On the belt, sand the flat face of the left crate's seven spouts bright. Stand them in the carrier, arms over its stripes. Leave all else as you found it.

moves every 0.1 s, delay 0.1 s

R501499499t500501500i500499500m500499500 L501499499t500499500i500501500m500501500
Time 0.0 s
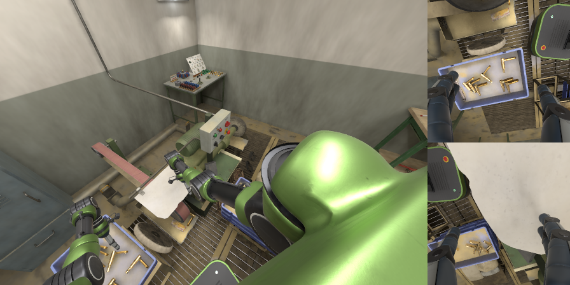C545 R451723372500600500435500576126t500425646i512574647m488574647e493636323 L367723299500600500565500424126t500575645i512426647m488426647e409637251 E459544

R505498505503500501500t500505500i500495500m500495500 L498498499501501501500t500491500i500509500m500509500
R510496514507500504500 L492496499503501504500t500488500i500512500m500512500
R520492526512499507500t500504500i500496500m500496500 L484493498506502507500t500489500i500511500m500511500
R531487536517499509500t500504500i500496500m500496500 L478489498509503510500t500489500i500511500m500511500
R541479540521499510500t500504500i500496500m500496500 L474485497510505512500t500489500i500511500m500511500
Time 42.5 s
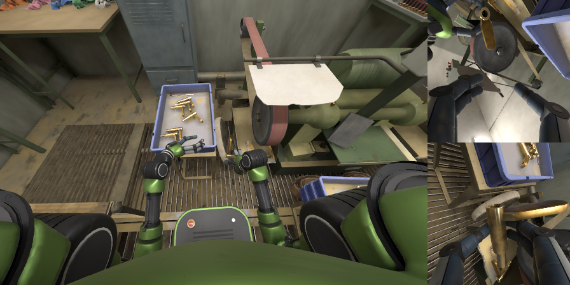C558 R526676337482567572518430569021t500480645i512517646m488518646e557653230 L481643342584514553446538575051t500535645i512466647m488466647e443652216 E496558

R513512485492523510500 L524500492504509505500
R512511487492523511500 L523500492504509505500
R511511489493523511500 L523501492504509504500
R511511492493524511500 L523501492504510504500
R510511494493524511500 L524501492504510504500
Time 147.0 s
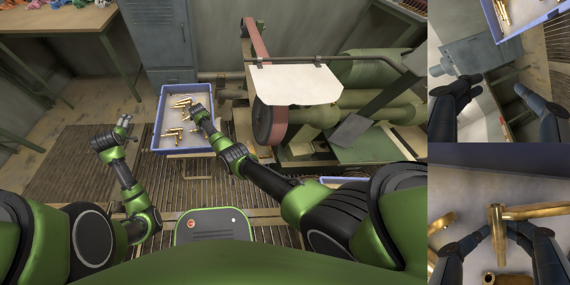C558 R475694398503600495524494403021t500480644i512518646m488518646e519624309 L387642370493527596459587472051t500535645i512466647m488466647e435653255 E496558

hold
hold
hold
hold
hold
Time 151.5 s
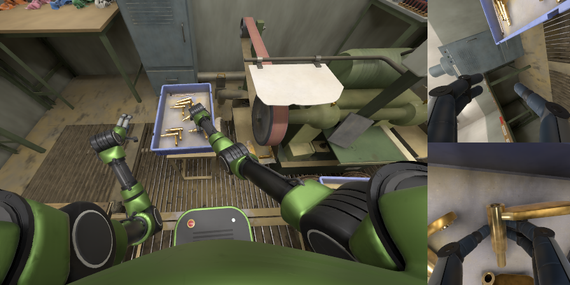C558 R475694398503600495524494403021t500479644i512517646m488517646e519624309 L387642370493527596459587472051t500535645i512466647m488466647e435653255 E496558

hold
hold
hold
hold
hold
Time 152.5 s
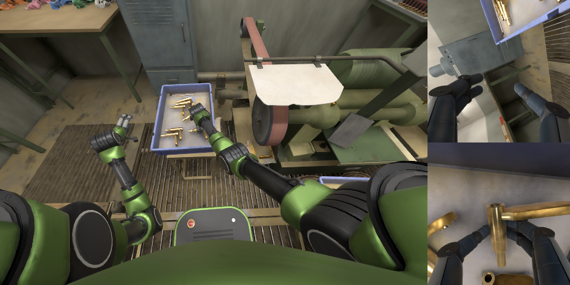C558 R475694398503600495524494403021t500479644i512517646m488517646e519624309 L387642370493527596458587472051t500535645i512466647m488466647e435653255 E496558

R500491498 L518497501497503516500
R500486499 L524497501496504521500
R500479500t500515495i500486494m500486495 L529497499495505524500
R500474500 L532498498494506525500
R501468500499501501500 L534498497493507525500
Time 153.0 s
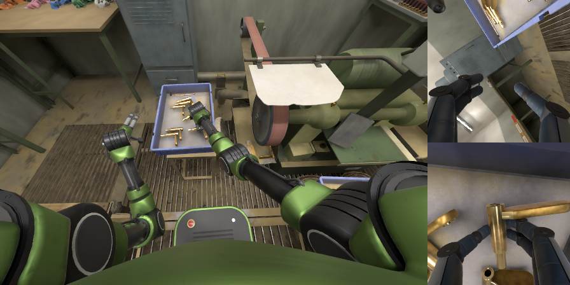C558 R474690397503600495524494403021t500479644i512517647m488517646e519624308 L394642370491531595438573471051t500535645i512466647m488466647e438654252 E496558

R502466500498503501500 L536500495492507525500
R504469500496507501500 L537500494492507525500
R505475500495510501500 L538501492492507525500
R505481500494512501500 L538502491492507525500
R505485500494513502500 L538501490492507525500
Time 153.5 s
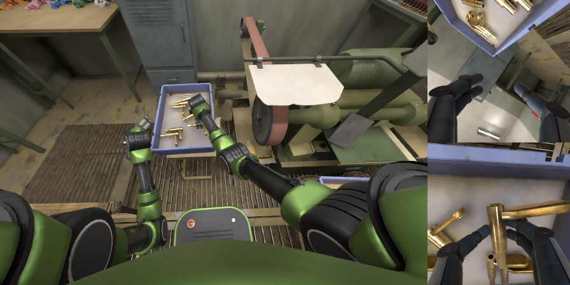C558 R475680397501600491518491402021t500479644i512517647m488517646e520624308 L408642368489537592416546471051t500535645i512466647m488466647e442654247 E496558

R506487500494513502500 L538501488492507525500
R506489500494514502500 L538501487492507524500
R506489500495514501500 L537501487492507524500
R506490501495514501500 L536500487493508524500
R506490501495513501500 L535500487493508525500
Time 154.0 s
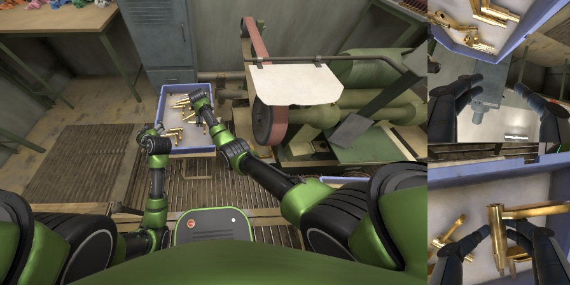C558 R477676397496599484500484401021t500479644i512517647m488517646e519621312 L422643364484543589404513476051t500535645i512466647m488466647e443655241 E496558

R506491501495513501500 L534500486493508525500
R506490501495514501500 L534499487493507525500
R505490501495514501500 L533499487494507525500
R506491501495514501500 L532498489494508525500
R505490501495514501500 L531497490495508525500
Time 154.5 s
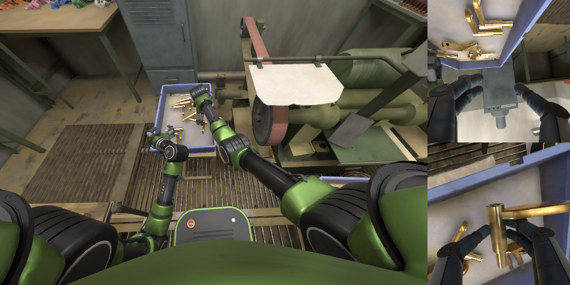C558 R479674398491597479483477404021t500479644i512517647m488517646e519617315 L434643359477545586403478486051t500535645i512466647m488466647e442655236 E496558

R506490501495514501500 L531497491495508525500
R506490501495514501500 L531497492496508525500
R506489501495514501500 L531497494496508526500
R506488501495514500500 L530496496496508526500
R505488501495514500500 L530496497496508526500
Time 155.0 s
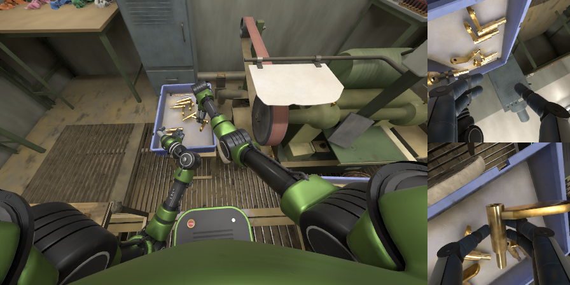C558 R481671398485596475466471411021t500479644i512517647m488517646e520613318 L446642356472542586415447498051t500535645i512466647m488466647e441655234 E496558

R505488501495514500500 L530497499496507525500
R505487501496514501500 L530497501496507525500
R505485501496514501500 L530497502496507525500
R506485501495514501500 L530498504496508526500
R505484501495514501500 L530498505497507526500
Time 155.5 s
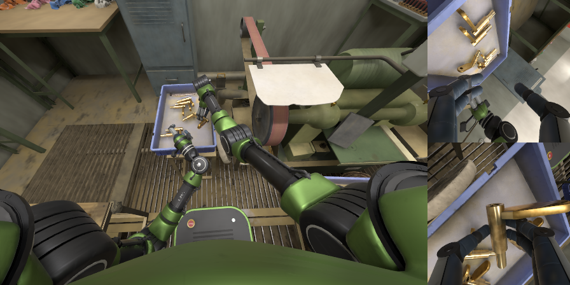C558 R482666399480594473450466420021t500479644i512517647m488517646e520610321 L457641356466537587438422509051t500535645i512466647m488466647e441655236 E496558

R505484500494514501500 L530498507497507526500
R505484500495513501500 L530498508496507526500
R505483500495513502500 L529499510496507526500
R505483500495513502500 L529500511496507526500
R505483500494514502500 L529500513496506526500
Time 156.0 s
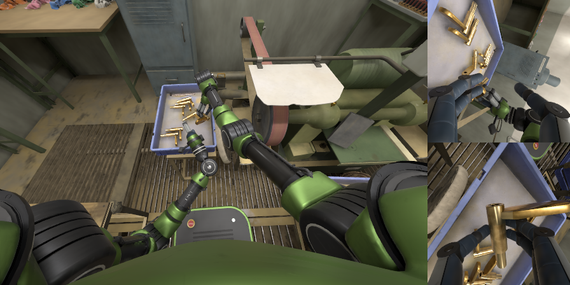C558 R484661399473592471437460433021t500479644i512517646m488517646e521606323 L468641359463529588470406518051t500535645i512466647m488466647e442655239 E496558

R505483500494514502500 L528500514496506526500
R505483500494514501500 L528501515496505526500
R504483500495513501500 L528501516496505526500
R505484500495513501500 L527502518495505526500
R505485500495514502500 L526503519495505526500
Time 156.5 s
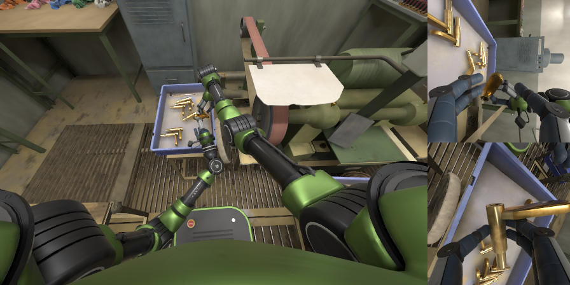C558 R485656399466589470427455449021t500479644i512517646m488517646e522602326 L479641365460520589505403524051t500535645i512466647m488466647e446655243 E496558

R506486500495514502500 L525503521495505526500
R506487501495514501500 L524503521495505525500
R505488501495512501500 L522503520496505522500
R505490500496510500500 L518503517496504519500
R503492500 L512502511
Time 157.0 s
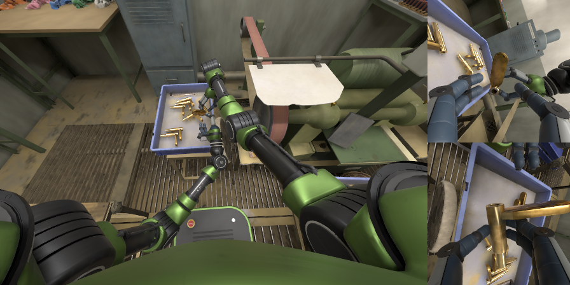C558 R487651400459587471420451466021t500479644i512517646m488517646e524599328 L488642373460513591537412529051t500535645i512466647m488466647e450654249 E496558

L506501506499501507500
R501496499499502501500
hold
hold
R501498499500500500500
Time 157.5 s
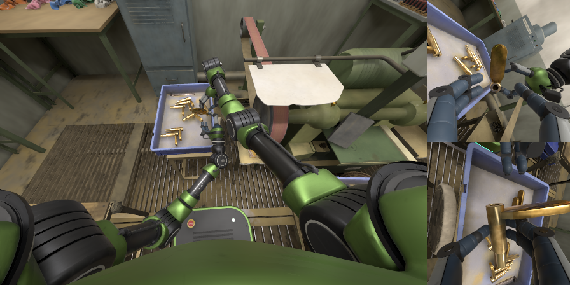C558 R487650400457586472419450470021t500479644i512517646m488517646e525598329 L490643376460511591545416530051t500535645i512466647m488466647e452654251 E496558

hold
hold
hold
L499499499
hold
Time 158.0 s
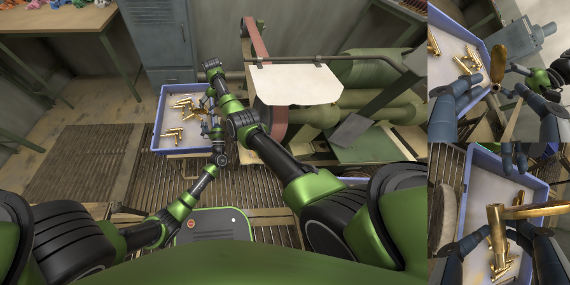C558 R487650400458586472419450470021t500479644i512517646m488517646e525598329 L490643376460511591545416530051t500535645i512466647m488466647e452654251 E496558

hold
hold
hold
hold
hold
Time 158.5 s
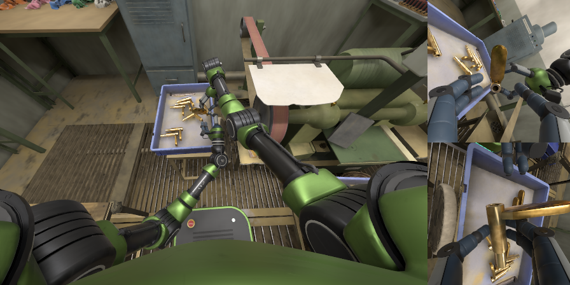C558 R487650400458586472419450470021t500479644i512517646m488517646e525598329 L490643376460511591545416530051t500535645i512466647m488466647e452654251 E496558

hold
hold
hold
hold
hold
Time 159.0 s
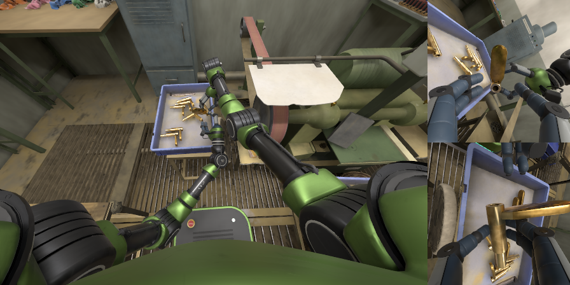C558 R487650400458586472419450470021t500479644i512517646m488517646e525598329 L490643376460511591545416530051t500535645i512466647m488466647e452654251 E496558

hold
hold
hold
hold
hold
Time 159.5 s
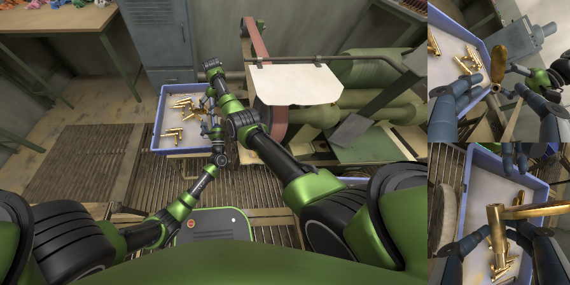C558 R487650400458586472419450470021t500479644i512517646m488517646e525598329 L490643376460511591545416530051t500535645i512466647m488466647e452654251 E496558

B500502507
B499505518
B499508532
B498511544
B498514555
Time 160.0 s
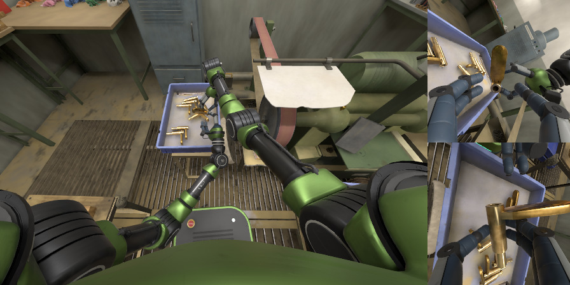C558 R486653401458586471419450469021t500479644i512517646m488517646e527600330 L489645377459511590544416531051t500535645i512466647m488466647e454656252 E496558

B497516564
B497518572
B497520577
B497521580
B496520581
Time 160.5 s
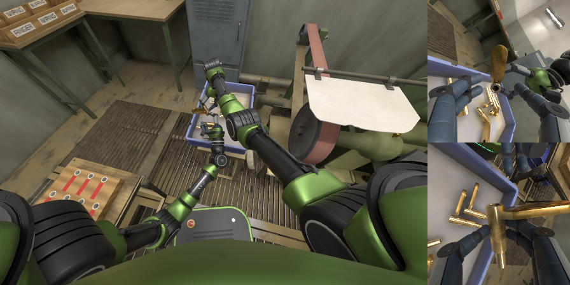C559 R480648402458586470420450468021t500479644i512517646m488517646e523596331 L483641377458511590544416531051t500535645i512466647m488466647e450652253 E496558

B496519579
B496519575
B497518568
B498515560
B498512550
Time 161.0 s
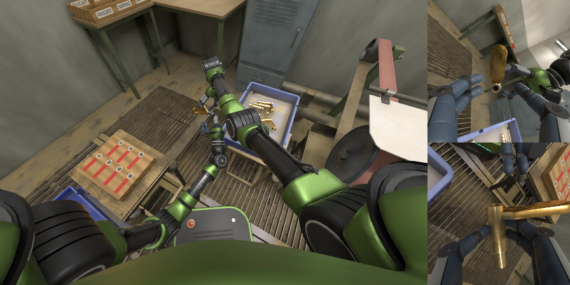C559 R482653400459586470420450467021t500479644i512517646m488517646e525601329 L486646375457511590544416531051t500535645i512466647m488466647e454656250 E496558

B499509538
B499506524
B500503511
hold
hold
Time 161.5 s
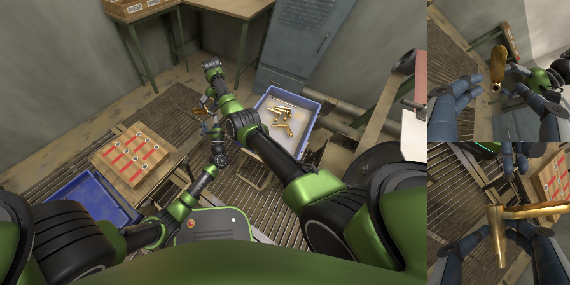C559 R492656398458586472418450470021t500479644i512517646m488517646e529604326 L495649373460511591545416530051t500535645i512466647m488466647e456659248 E496558

hold
hold
hold
L497502506501501501500
L494505514502501501500
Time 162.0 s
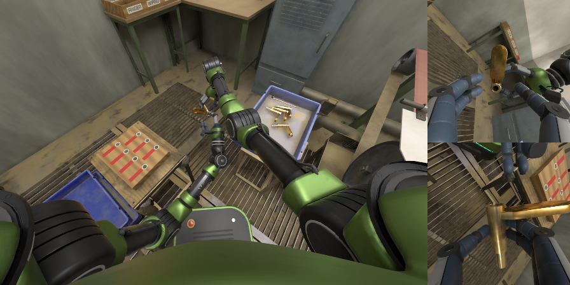C559 R492656398458586472419450470021t500479644i512517646m488517646e529604326 L495649373460511591545416530051t500535645i512466647m488466647e456659248 E496558

L490507523503501501500
L488507527503501501500
L488505527
L489503525
L492502519
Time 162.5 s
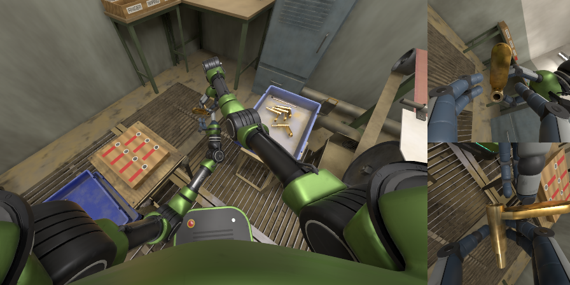C559 R492656398458586472419450470021t500479644i512517646m488517646e529604326 L491651382461508592546415526051t500535645i512466647m488466647e457659252 E496558

L494501513
L497500507
hold
hold
hold
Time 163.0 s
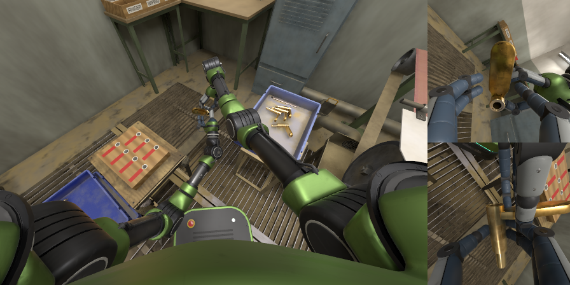C559 R492656398458586472419450470021t500479644i512517646m488517646e529604326 L489652386462507592547416526051t500535645i512466647m488466647e458658256 E496558

hold
Lt500495500i500505500m500505500
hold
Lt500495500i500505500m500505500
Lt500495500i500505500m500505500
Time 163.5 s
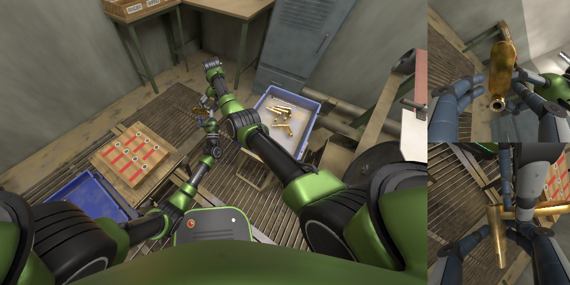C559 R492656398458586472419450470021t500479644i512517646m488517646e529604326 L489652386461507592547416526044t500531645i512470647m488470647e458658256 E496558

Lt500495500i500505500m500505500
Lt500495500i500505500m500505500
Lt500495500i500505500m500505500
Lt500501500i500505500m500505500
Lt500501500i500500499m500505500
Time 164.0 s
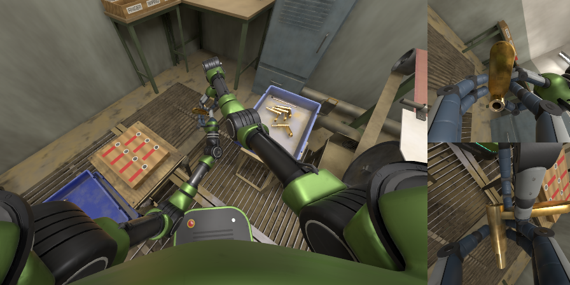C559 R492656398458586472419450470021t500479644i512517646m488517646e529604326 L489652386461507592547415526032t500525646i512476647m488477647e458658256 E496558

Lt500494498i500504499m500503499
Lt500479493i500513496m500511496
Lt500469486i500522492m500520492
Lt500467484i500526490m500525490
Lt500469485
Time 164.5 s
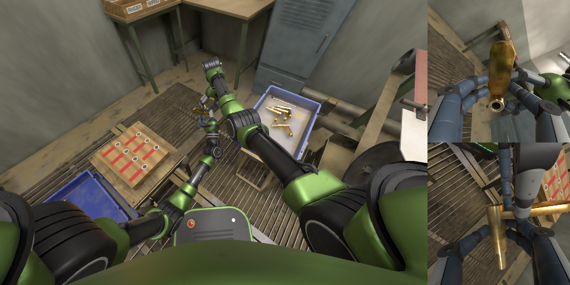C559 R492656397457586472419450470021t500479644i512517646m488517646e529604326 L489652387462508592547415526028t500522644i512477646m488478646e458658256 E496558

Lm500526489
hold
hold
hold
hold
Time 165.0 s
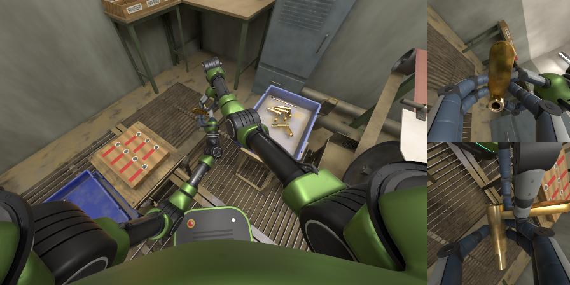C559 R492656397457586472419450470021t500479644i512517646m488517646e529604326 L489652387461508592546415526028t500522644i512477646m488478646e459658256 E496558

hold
hold
hold
hold
hold
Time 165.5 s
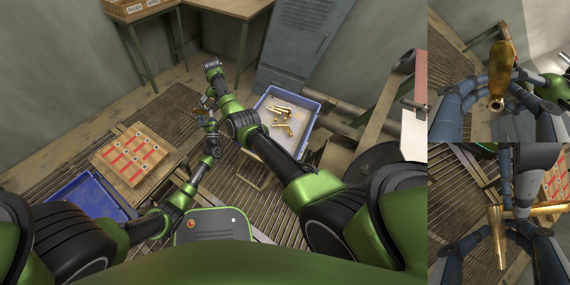C559 R492656397457586472419450470021t500479644i512517646m488517646e529604326 L489652387461508592546415526028t500522644i512477646m488478646e459658256 E496558

hold
hold
hold
Rt500515496i500485494
hold
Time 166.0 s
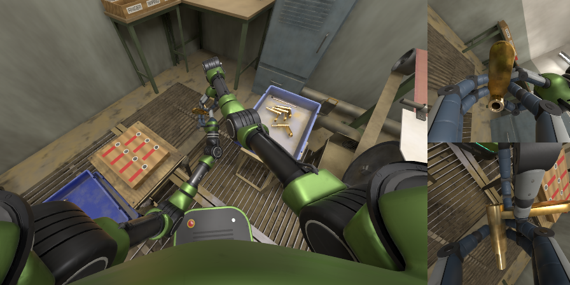C559 R492656397457586472419450470021t500479644i512517646m488517646e529604326 L489652387461508592546415526028t500522644i512477646m488478646e459658256 E496558

hold
hold
hold
hold
hold
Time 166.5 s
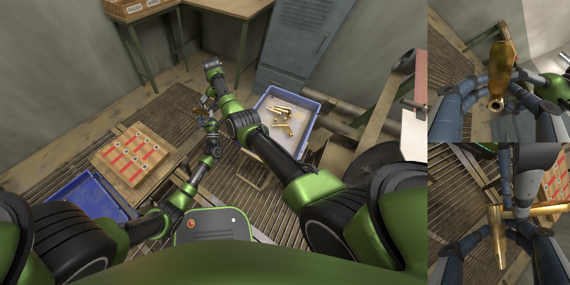C559 R492656398458586472419450470021t500479645i512517646m488517646e529604326 L489652387461508592547416526028t500522644i512477646m488478646e459658256 E496558

hold
hold
hold
hold
hold
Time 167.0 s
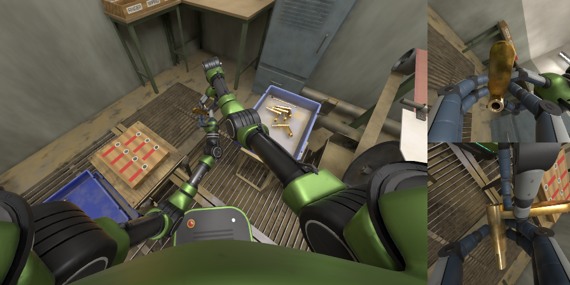C559 R492656397458586472419450470021t500479645i512517646m488517646e529604326 L489652387461508592547416526028t500522644i512477646m488478646e458658256 E496558

Lt500470486i500527489
R501499499t500512496i500489496m500490496 Lt500472488i500525490m500525489
Rt500504499i500496499m500496499 Lt500475490i500523492m500522491
Rt500499500i500501500m500501500 Lt500478492i500521493m500520492
Rt500498500i500502500m500502500 Lt500479492i500520493m500519492
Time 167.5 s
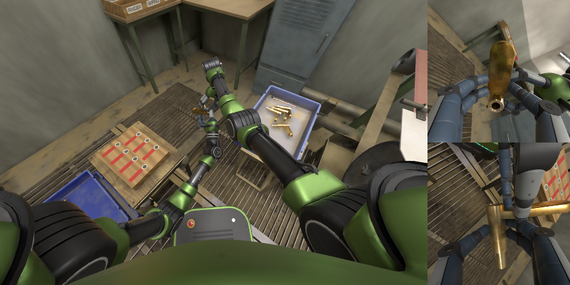C559 R492656398457586472419450470022t500478645i512518647m488517647e529604326 L489652387461508592547416526028t500522644i512477646m488478646e458658256 E496558

Rt500497500i500503500m500503500 Lt500480493i500518494m500518493
Rt500496500i500504500m500504500 Lt500481493
R500499498t500493500i500508500m500509500 Lt500482494i500517494m500517494
hold
Rt500498500i500505500 Lm500516494
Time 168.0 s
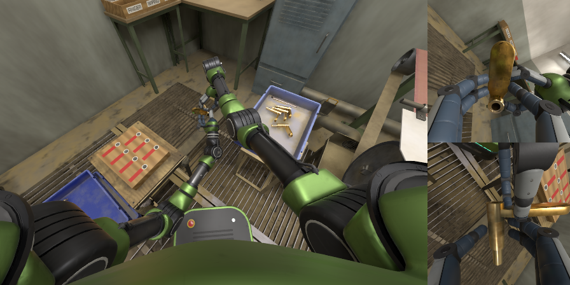C559 R492656398457586472419450470036t500471646i512524647m488524647e529603326 L489652386461508592547416527028t500523644i512477646m488478646e458658256 E496558

Rt500501500 Lt500482494i500516495m500516495
hold
Lt500483494
hold
hold
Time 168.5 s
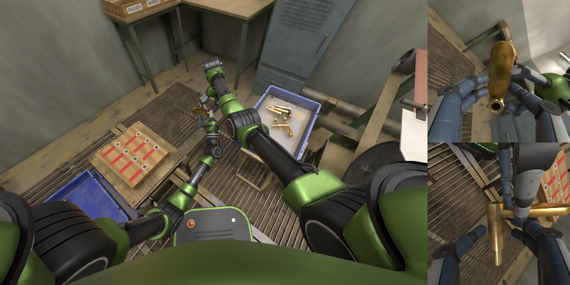C559 R492656398457586472419450470040t500471646i512528647m488528647e529604326 L489652386462508592547416527028t500523645i512477646m488478646e458658256 E496558

R501498499 L499500498
R504491501 L493508494
R510483504 L485517489500499498500
R521478506502498499500 L471516480498494493500
R531479507503496498500 L460508473497490488500
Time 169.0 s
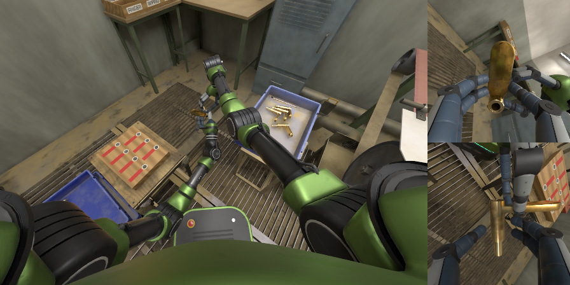C559 R493653398457586472419450470040t500471646i512528647m488528647e530603326 L486655385461509592546415527028t500523645i512477646m488478646e457658255 E496558

R540490503504492496500 L453497468495486483500
R545503499505490495500 L450491466493485481500
R547515494505489494500 L449488466491485480500
R547521492505488494500 L448487466490486480500
R547522489505488493500 L447487465489486481500
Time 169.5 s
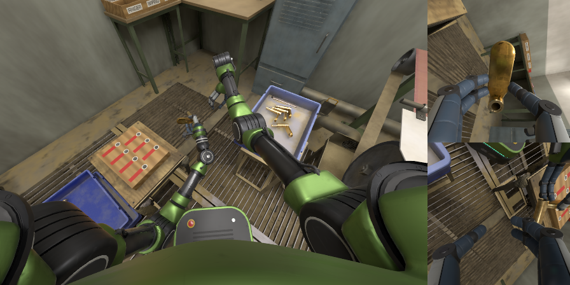C559 R509652399465590473420456459040t500471646i512528647m488528647e535609326 L468655373450526583520411541028t500523645i512477646m488478646e452660245 E496558

R546522488506488493500 L446488463488486481500
R547521486506489492500 L445489462488486481500
R548519486506489493500 L445490461488486481500
R549517486506489493500 L445489461488487481500
R550515488507489493500 L445489461488487481500
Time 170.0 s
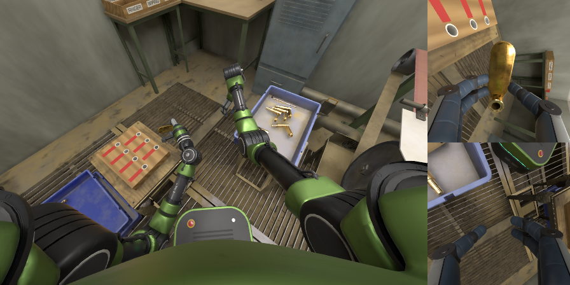C559 R527661395477594475424467444040t500471646i512528647m488528647e542623318 L447652359446552567489418555028t500523645i512477646m488478646e447661236 E496558

R551514489507489494500 L446488461488486481500
R551514490507488495500 L446488462489486481500
R552514491507488495500 L448486462489485482500
R551514491507488495500 L449485463489485482500
R551514490507488495500 L450483464489485482500
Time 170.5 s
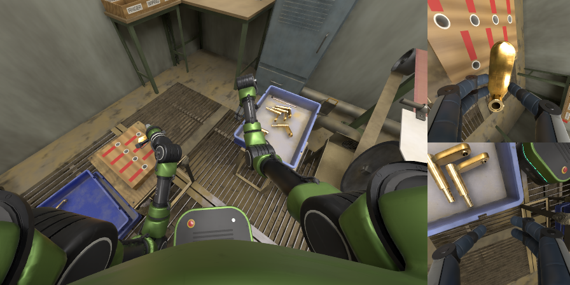C559 R547667392488597481432478430040t500471646i512528647m488528647e550635309 L426649345452574547459434563028t500523645i512477646m488478646e446660232 E496558

R550515489507487495500 L450483465489485481500
R550518489506487495500 L449481464489486481500
R548521489506488494500 L448482463489486481500
R543527489506490494500 L448487461489487481500
R535532490505491495500 L450496462490488482500
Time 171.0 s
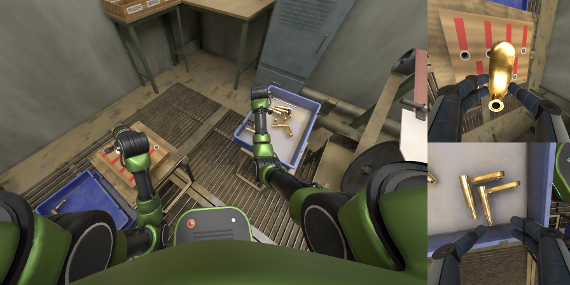C559 R566674388497599488443489419040t500471646i512528647m488528647e557643299 L406644331467590527433457560028t500523645i512477646m488478646e446660242 E496558

R523535492 L463511471492492487500
R513532495 L479524482
R506523498501499499500 L492523491
L498515496
R501505499
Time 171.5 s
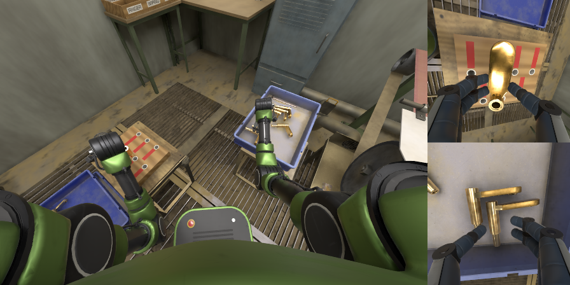C559 R574686386501600491448493415040t500471646i512528647m488528647e560648292 L395649322478596516423473557028t500523645i512477646m488478646e444660246 E496558

hold
hold
hold
hold
hold
